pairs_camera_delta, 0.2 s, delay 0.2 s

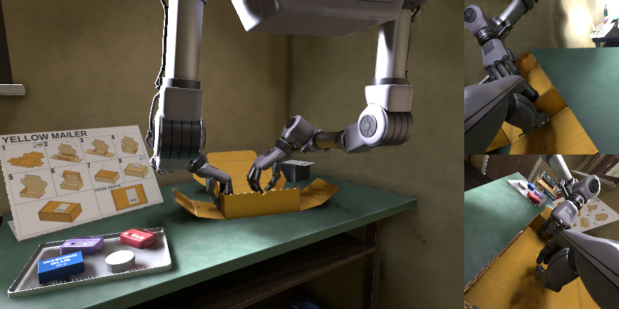R 109 114 985, -3 97 22, -97 2 -24, 9, tips 17 44 118, 22 64 123, 5 73 123, -13 77 122, -34 77 109. L -33 156 928, 10 98 14, -97 13 -21, 0, tips 16 -40 123, 21 -52 124, 5 -52 125, -11 -51 122, -29 -50 110. Base. Camera 1109, -3 -99 -17

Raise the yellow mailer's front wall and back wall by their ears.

R: position x=+32 y=-55 z=+29 rotation rx=+6.7 ry=-0.7 rz=+3.5 grip=+23 thumb thumb_x=-2 thumb_y=-21 thumb_z=+7 index index_x=+0 index_y=+7 index_z=+3 middle middle_x=+0 middle_y=-1 middle_z=+2 ring ring_x=+0 ring_y=-4 ring_z=+0 little little_x=+1 little_y=-5 little_z=+0 | L: position x=+1 y=+3 z=+3 rotation rx=+0.4 ry=-0.2 rz=+0.0 thumb thumb_x=+3 thumb_y=-33 thumb_z=-18 index index_x=-1 index_y=+16 index_z=-8 middle middle_x=+0 middle_y=+10 middle_z=-5 ring ring_x=+1 ring_y=+9 ring_z=-4 little little_x=+0 little_y=+0 little_z=+0 | base forward=+0 left=+0 turn_left=+0.0
